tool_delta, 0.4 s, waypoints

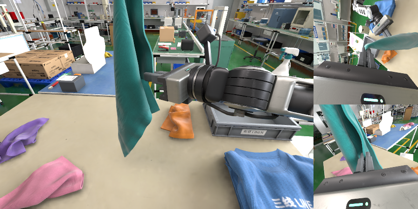R -15 144 334, -75 17 64, 65 0 76, 3. L -71 -73 351, 81 58 -9, -58 81 7, 2. Base. Head 6 34. Camera 488, 0 57 82, 100 0 0

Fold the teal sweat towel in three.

R540500493500500500497 L500466476500500500498 B500500500
